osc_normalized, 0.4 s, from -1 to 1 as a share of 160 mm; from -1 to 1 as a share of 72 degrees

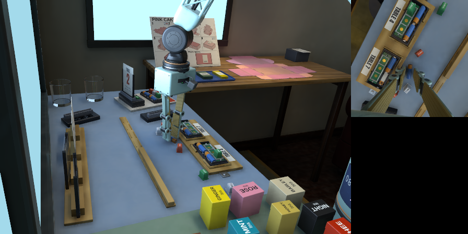R 706 -233 897, 0 0 -100, 75 66 0, 30. Base. Camera 771 754 1402, -7 -91 -41, -100 5 7

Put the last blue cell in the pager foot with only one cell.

[0.000, 0.000, -0.036, 0.000, 0.000, 0.000, 0.66, 0.000, 0.000, 0.000]
